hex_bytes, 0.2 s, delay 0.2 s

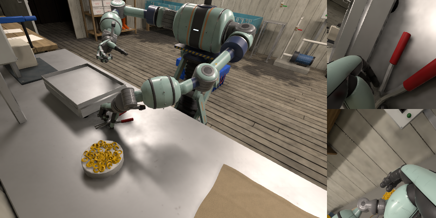R -195 284 738, 74 20 -65, -66 0 -75, 92, tips 15 -7 124, 24 100 125, 6 100 125, -10 40 66. L -220 534 553, -35 90 -25, 59 1 -80, 20, tips 17 -22 106, 17 -71 107, 6 -44 74, -10 -40 66. Camera 532, 5 61 79, 100 -8 0

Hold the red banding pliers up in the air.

8008008008008008000AF8008008008008008008008008008008008007FE80080A800800800DC98007CD8008008327F8800800800800800800
